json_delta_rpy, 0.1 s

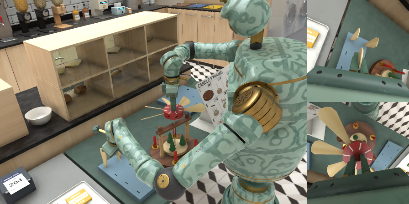R 361 -98 267, 0 -1 -100, -14 99 -1, 17. L 573 113 151, 34 -42 -84, -39 -88 28, 2. Base. Camera 129 901 853, 27 -84 -48, -96 -27 -7

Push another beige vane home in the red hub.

{"right": {"position": {"x": 0.3, "y": -0.6, "z": -0.7}, "rotation": {"roll": -0.1, "pitch": -0.1, "yaw": -3.1}, "grip": 0.00}, "left": {"position": {"x": -6.6, "y": -3.5, "z": 6.9}, "rotation": {"roll": -3.5, "pitch": 2.2, "yaw": 1.0}, "grip": 0.00}}
